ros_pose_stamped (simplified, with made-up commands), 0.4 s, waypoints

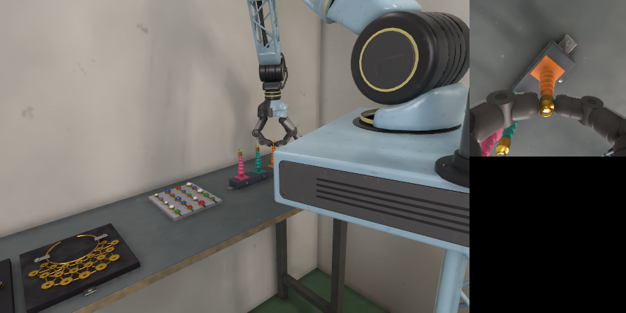R 570 -385 114, 1 1 -100, -92 -39 -1, 12, tips 0 -20 158, 30 112 168, 0 16 160, -30 112 166. Base. Camera -55 582 457, 62 -72 -31, -77 -63 -7
pose: {position: {x: 0.5699, y: -0.3852, z: 0.1141}, orientation: {x: -0.833, y: 0.553, z: -0.001, w: 0.004}}
gripper: {position: 0.0119}
thumb: {thumb_x: 0.0000, thumb_y: -0.0196, thumb_z: 0.1578}
index: {index_x: 0.0303, index_y: 0.1118, index_z: 0.1675}
middle: {middle_x: 0.0000, middle_y: 0.0156, middle_z: 0.1602}
ring: {ring_x: -0.0303, ring_y: 0.1121, ring_z: 0.1662}
base: {forward: 0.0000, left: 0.0000, turn_left: 0.000}

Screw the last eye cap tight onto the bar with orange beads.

pose: {position: {x: 0.5698, y: -0.3846, z: 0.1131}, orientation: {x: -0.540, y: 0.842, z: 0.001, w: 0.004}}
gripper: {position: 0.0079}
thumb: {thumb_x: 0.0000, thumb_y: -0.0177, thumb_z: 0.1569}
index: {index_x: 0.0303, index_y: 0.1174, index_z: 0.1626}
middle: {middle_x: 0.0000, middle_y: 0.0141, middle_z: 0.1596}
ring: {ring_x: -0.0303, ring_y: 0.1122, ring_z: 0.1662}
base: {forward: -0.0001, left: 0.0000, turn_left: -0.001}
